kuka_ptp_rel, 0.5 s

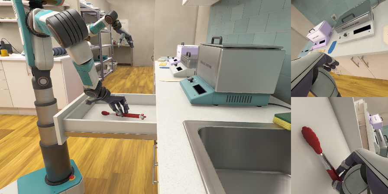R joints -5 89 -57 123 144 44 -107, 307 -416 28, 31 -49 -82, 85 53 0, 5, tips 15 34 121, 23 54 121, 3 54 120, -12 49 119, -28 52 107. L joints 84 16 -67 94 47 -98 66, 579 -28 361, 0 0 -100, -100 0 0, 93, tips 15 10 122, 21 -103 119, 4 -105 123, -13 -106 119, -28 -102 98. Torso joints 443. Camera -116 -1146 424, 59 74 -33, 79 -62 2

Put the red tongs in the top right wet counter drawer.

R: PTP_REL {A1 -0.06, A2 -1.38, A3 -0.10, A4 -1.45, A5 -0.67, A6 -0.38, A7 -0.07}
R: GRIP(0.1)
R: SET_thumb({thumb_x -1.4, thumb_y -15.5, thumb_z 8.5})
R: SET_index({index_x 0.6, index_y 10.2, index_z 4.7})
R: SET_middle({middle_x -1.3, middle_y 7.2, middle_z 4.7})
